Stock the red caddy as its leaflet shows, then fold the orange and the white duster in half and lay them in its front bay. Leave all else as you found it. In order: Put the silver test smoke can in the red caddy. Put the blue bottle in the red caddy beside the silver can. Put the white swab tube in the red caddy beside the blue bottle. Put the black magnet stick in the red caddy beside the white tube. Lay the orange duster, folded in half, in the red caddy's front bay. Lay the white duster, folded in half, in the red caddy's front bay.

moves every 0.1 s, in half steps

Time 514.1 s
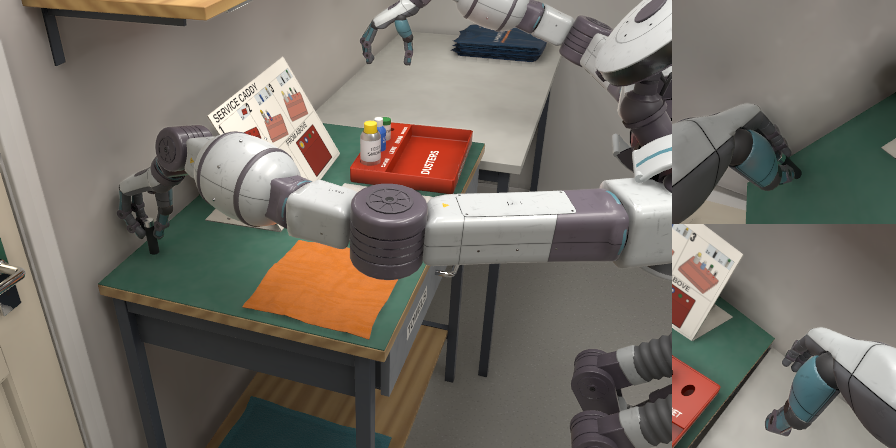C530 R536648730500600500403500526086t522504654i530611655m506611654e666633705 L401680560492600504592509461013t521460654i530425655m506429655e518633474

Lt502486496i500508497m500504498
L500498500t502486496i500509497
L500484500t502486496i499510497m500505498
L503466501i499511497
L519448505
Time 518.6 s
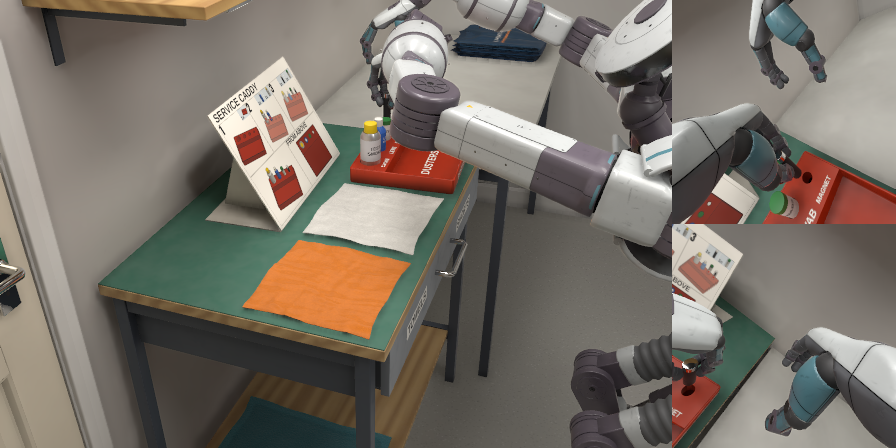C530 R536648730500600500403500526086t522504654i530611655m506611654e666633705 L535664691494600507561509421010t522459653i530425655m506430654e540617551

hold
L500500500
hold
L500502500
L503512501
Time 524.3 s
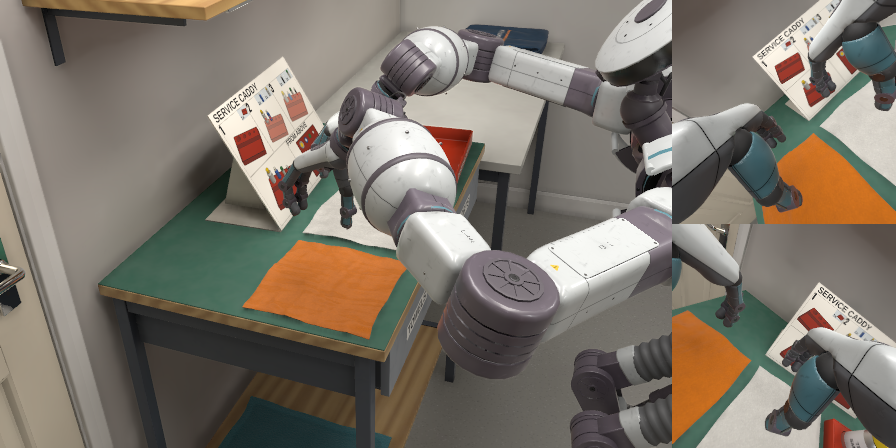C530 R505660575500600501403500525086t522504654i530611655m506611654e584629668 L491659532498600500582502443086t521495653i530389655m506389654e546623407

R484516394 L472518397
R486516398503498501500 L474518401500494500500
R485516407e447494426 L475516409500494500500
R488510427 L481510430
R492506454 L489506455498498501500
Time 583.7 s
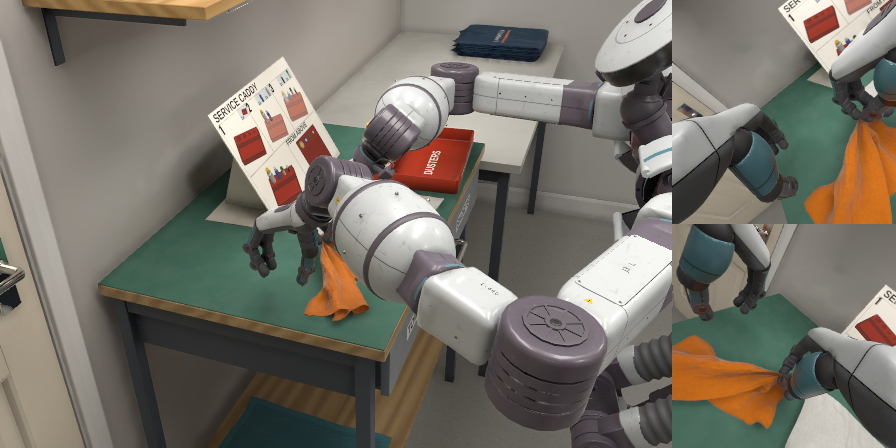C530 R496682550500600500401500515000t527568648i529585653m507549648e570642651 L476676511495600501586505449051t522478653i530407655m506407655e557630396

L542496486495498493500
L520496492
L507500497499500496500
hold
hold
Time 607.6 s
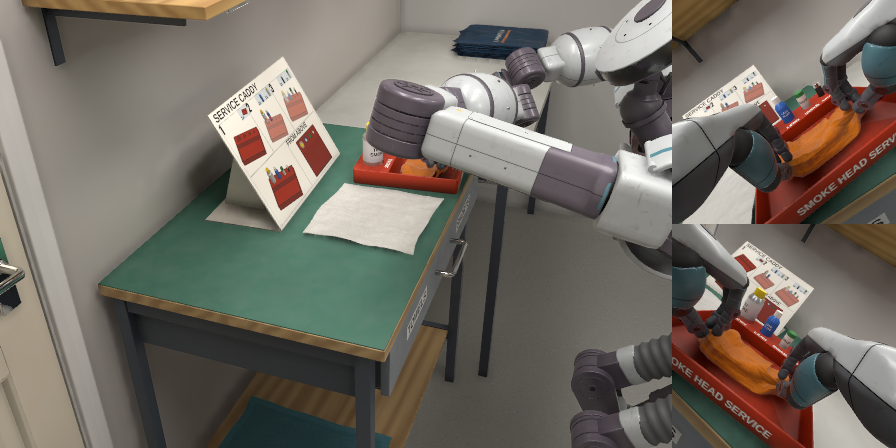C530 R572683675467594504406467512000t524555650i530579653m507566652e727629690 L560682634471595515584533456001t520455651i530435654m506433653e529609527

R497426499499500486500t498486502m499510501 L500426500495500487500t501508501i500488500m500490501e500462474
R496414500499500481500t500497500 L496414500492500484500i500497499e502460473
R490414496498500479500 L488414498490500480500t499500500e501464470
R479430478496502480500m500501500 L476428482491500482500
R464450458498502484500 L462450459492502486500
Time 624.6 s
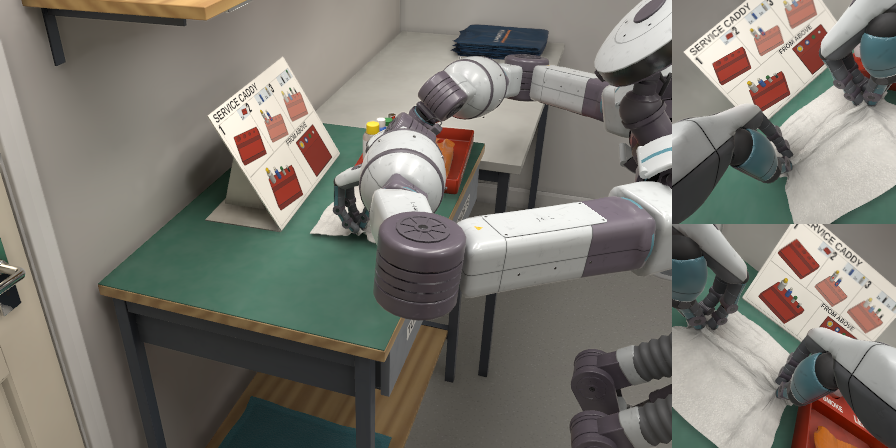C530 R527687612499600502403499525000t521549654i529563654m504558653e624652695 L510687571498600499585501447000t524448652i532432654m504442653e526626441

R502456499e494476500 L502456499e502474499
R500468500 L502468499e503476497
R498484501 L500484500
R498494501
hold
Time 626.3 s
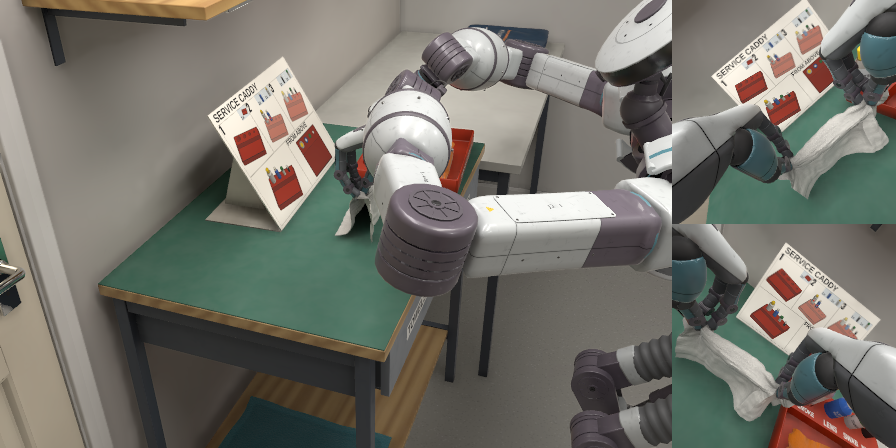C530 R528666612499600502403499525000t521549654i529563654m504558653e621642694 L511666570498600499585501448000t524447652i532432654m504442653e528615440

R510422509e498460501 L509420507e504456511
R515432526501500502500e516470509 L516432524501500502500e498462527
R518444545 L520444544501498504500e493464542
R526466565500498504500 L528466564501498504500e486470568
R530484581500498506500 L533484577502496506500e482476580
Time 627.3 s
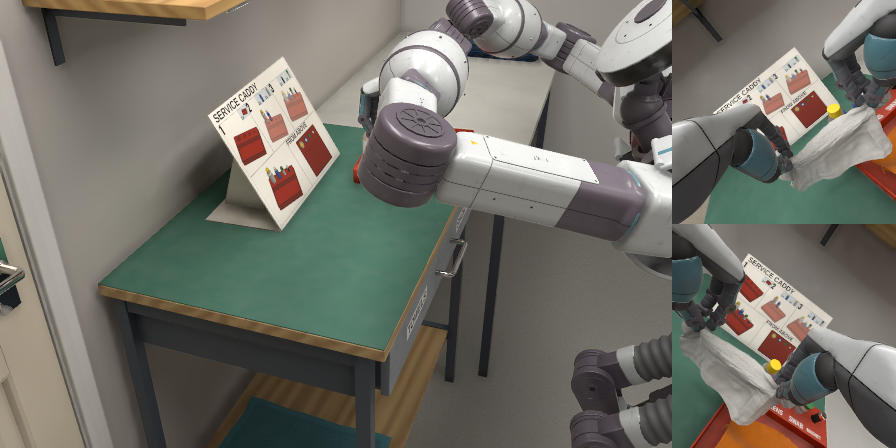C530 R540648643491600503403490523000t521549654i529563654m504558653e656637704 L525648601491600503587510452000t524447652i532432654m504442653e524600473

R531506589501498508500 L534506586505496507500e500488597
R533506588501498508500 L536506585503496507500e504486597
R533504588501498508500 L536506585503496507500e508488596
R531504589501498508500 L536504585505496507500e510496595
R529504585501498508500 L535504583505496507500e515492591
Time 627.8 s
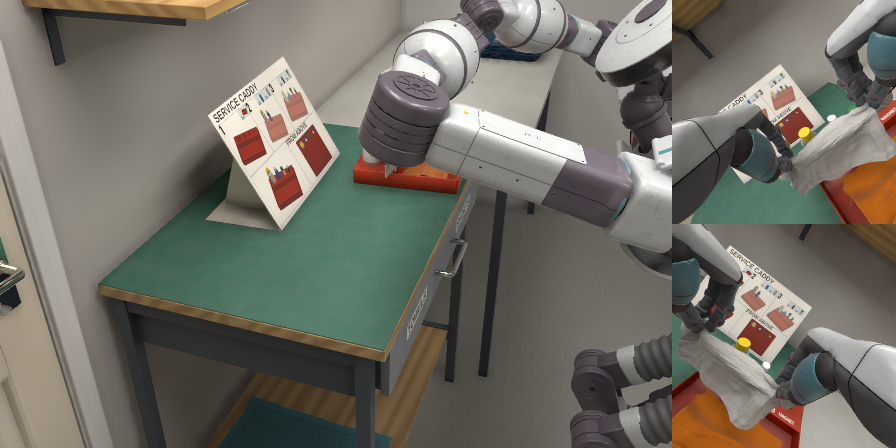C530 R548649666484599503404484521000t521549654i529563654m504558653e683636704 L534649623485599506588516456000t524447652i532432654m504442653e525597499

R526504576500498506500 L531504574504498505500
R523504564500498504500 L526504561504498505500
R517502547501498504500 L518502545504498505500
R511502532501500504500 L512502530
R506500515 L506502515
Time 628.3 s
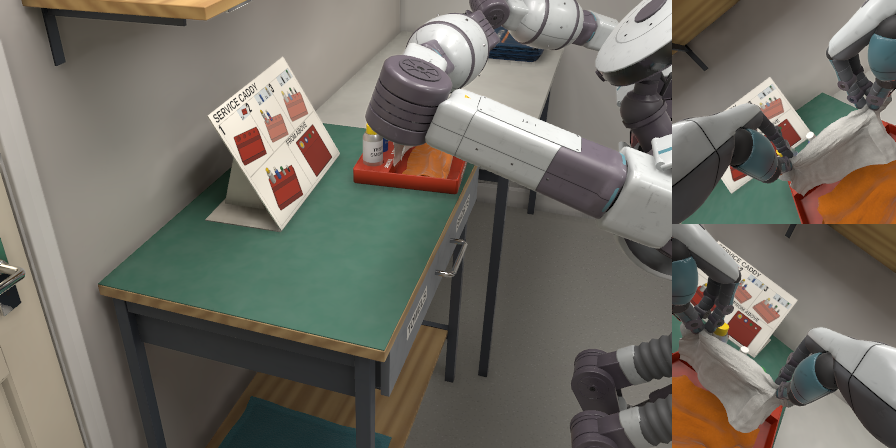C530 R554650682480598504404479519000t520549654i529563654m504558653e697634702 L540650638481598508588521458000t524447652i532432654m504442653e529597515

hold
L499500498
hold
hold
hold
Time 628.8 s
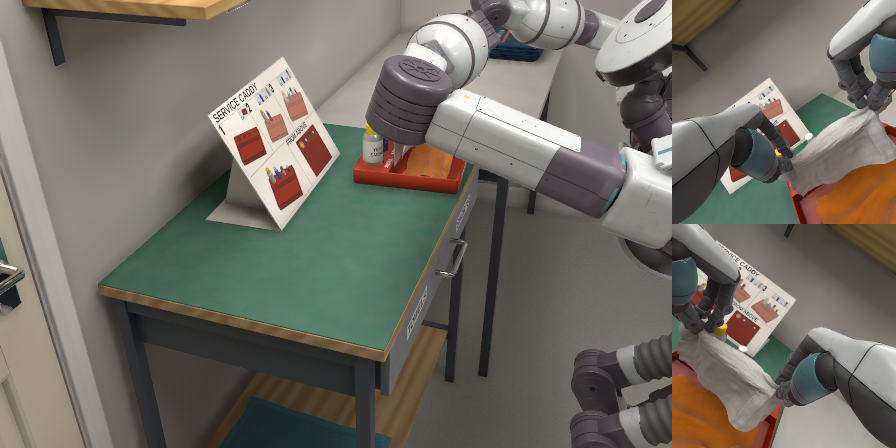C530 R554650682480598504404479519000t520549654i529563654m504558653e698634701 L540650639481598509588521458000t524447652i532432654m504442653e529597515

hold
hold
hold
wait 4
R498502501 L500502500
R494514502501500502500 L496514501501500502500e501500502
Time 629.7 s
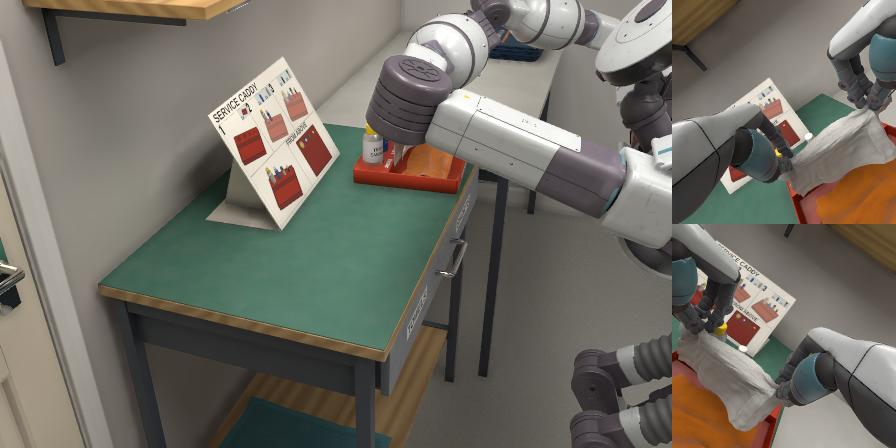C530 R554650682479598504404479519000t520549654i529563654m504558653e698634701 L540650639481598509588521458000t524447652i532433654m504442653e529597515

R493530503501500504500 L493530503501500504500e499506503
R496544501501500508500 L494544502503500507500
R502550499501500508500 L500548500503500507500
R512550497501500508500 L511550496503500507500
R521546494501500508500 L520546492503500507500e497516510
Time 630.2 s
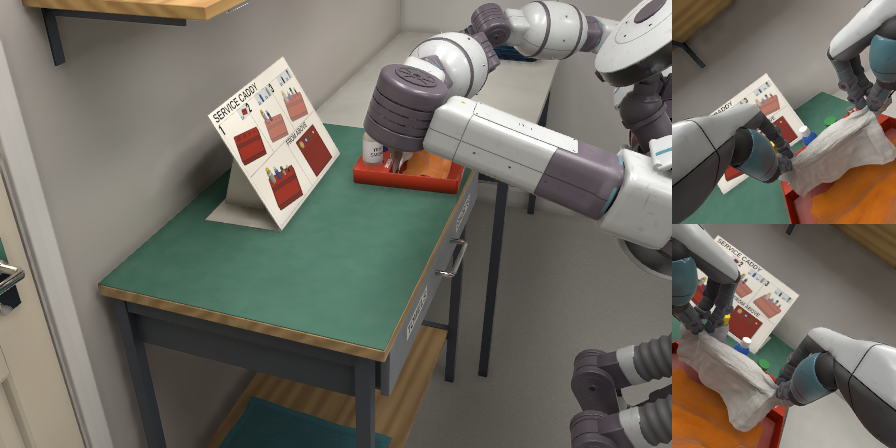C530 R553661682474597505405474519000t520549654i529563654m504558653e703633700 L540661639476597511587526458000t524447652i532433654m504442653e528602517

R529540493500500506500 L530542490e501510514
R534534489 L536534488501500504500
R537534490501500504500 L536534488501498504500
R537534490501500504500 L534534489501498504500
R536534488501500504500e542490481 L535534490
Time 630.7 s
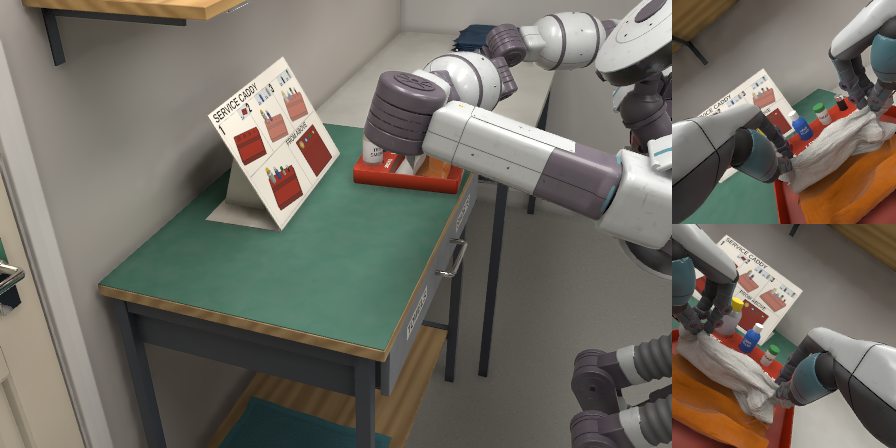C530 R562670679470595506407470519000t520549654i529563654m504558653e715629696 L548670636472595513586531460000t524447652i532433654m504442654e528605521

R536532488500500504500e542492481 L536532488501500502500e504510516
R537532490 L536532488501500504500e502508516
R537532490500498504500 L534532489501500504500e503510518
R534534489 L534534489501500502500e504514520
R532532489501500502500 L532532489499500503500e504514522
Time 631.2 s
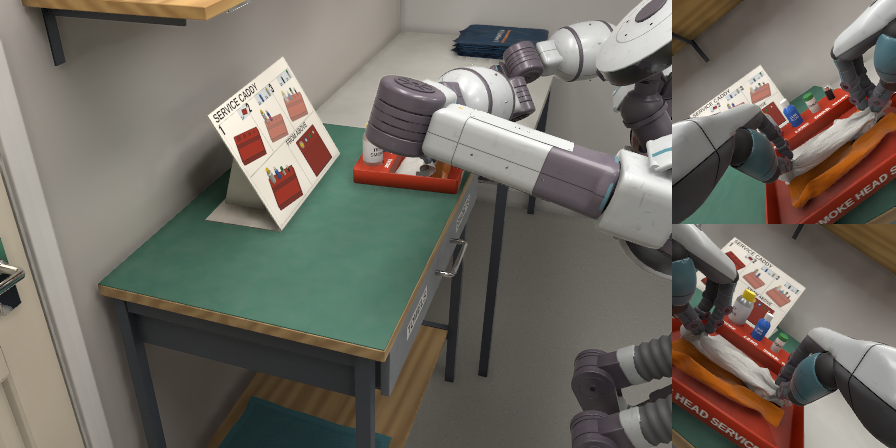C530 R571679676467594506408466518000t520549654i529563654m504558653e726627690 L557679633470594514585533460000t524447652i532433654m504442654e529608525

R527526492 L529526491e503512518
R521520494 L523520493e505510517
R514514497 L513512495500500500500e500508506
R504504499 Le501504504
hold
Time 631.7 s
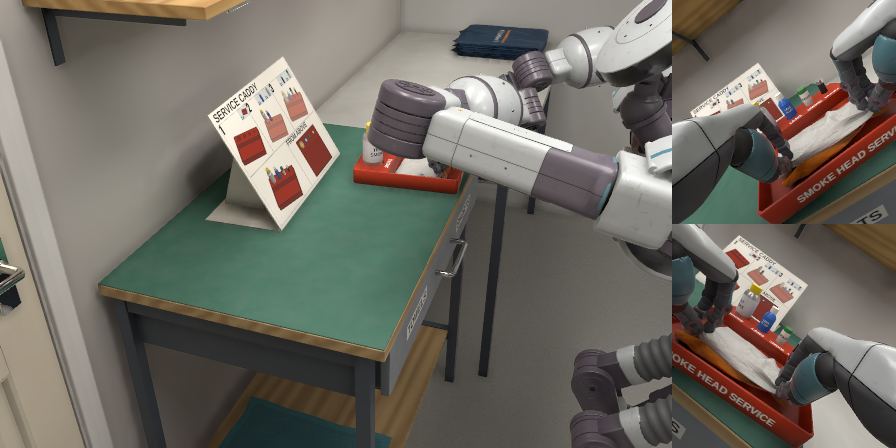C530 R576683675467594507408466518000t520549654i529563654m504558653e730626688 L562683631469594514585534460000t524447652i532433654m504442654e529611528

hold
L500502500
hold
Rt506540480 Lt503467483i497521490m503510494
R494498502t504529487i500486493m502497497 L494498502t501478489i497514493m502503496
R491494504t502505496i500504499m502511500 L491494504t499500498i498499499m502489500
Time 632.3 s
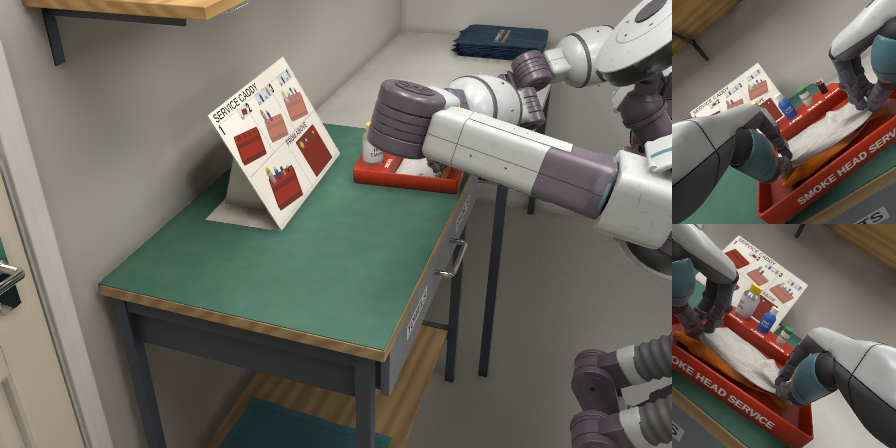C530 R575683675467594507408466518000t521549654i530563654m504559653e730626688 L562683631469594514585534460000t523447652i530432654m504441653e529611528

R493482503499500498500t501488499i500519502m501520502 L490482502499500498500t498516501i499489500m501481501
R496468501499500496500t501484500i499518501m501521502 L496468500499500496500t499519502i500488501m501480502e499482486
R499448503499500492500t501484501i500514500 L499448498497500493500t499517502i500489501e502468482
R500434504497500488500t500493500i500504499m500505500 L499432496496500489500t500507501i500496501e501466476
R499424513498500484500t500499500i500500499 L492422490494500485500m500499500e496468463
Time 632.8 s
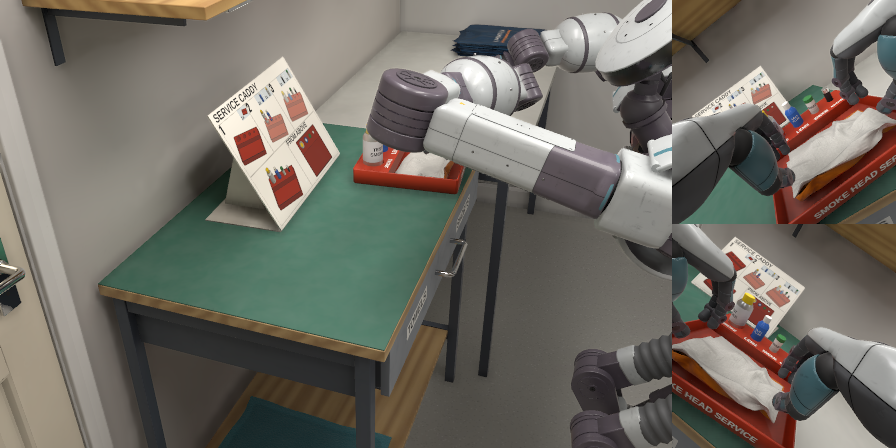C530 R575671676473596505406473519027t522534653i530582654m506582655e728625689 L561671631475596511587527459026t521466653i530419655m506419655e529605524

R499424520497500482500i500498500m500499500 L486424482493500483500t500499500e492474454
R498420527496500480500 L480420478493500481500t500499500e493472449
R498426529496500480500 L482426477491500482500e494474453
R499440524498500484500 L484438482492500486500e497480465
R500458517498500490500 L491460488496500491500e499484475
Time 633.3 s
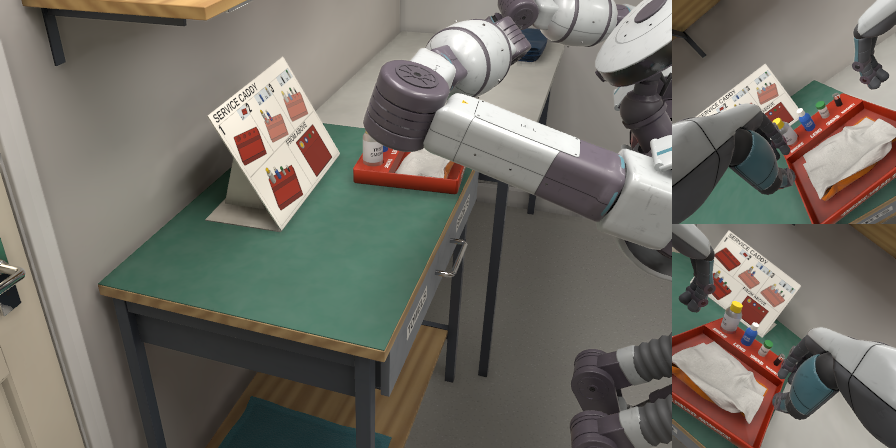C530 R575653682488599502403488519026t522535653i530580654m506581655e718628694 L557653626489599505590512457025t521465653i530419655m505419655e528598513

R499478509 L495480493498500494500e500494489
R500492504499500498500
L500500500
hold
hold
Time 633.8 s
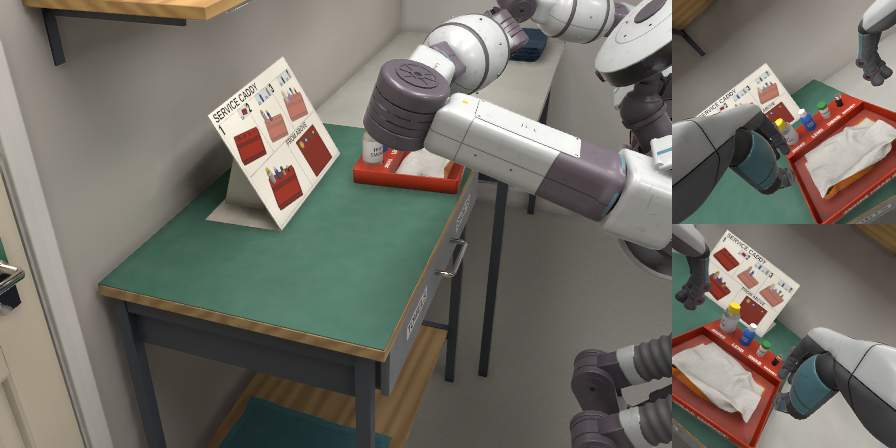C530 R575651683490599502402489519026t522535653i530580654m506581655e716628695 L557651625491599504590510457025t521465653i530419655m505419655e528598511

hold
hold
hold
hold
hold
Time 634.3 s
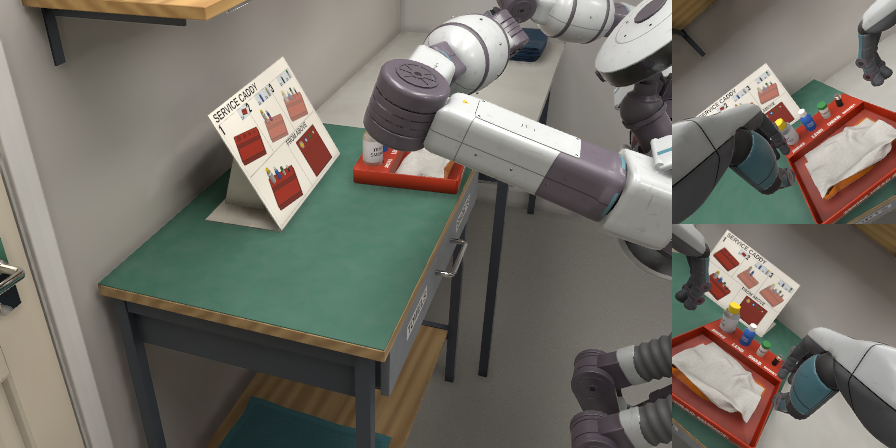C530 R575651683490599502402489519026t522535653i530580654m506581655e716628695 L557651625490599504590510457025t521465653i530419655m505419655e528598511

done
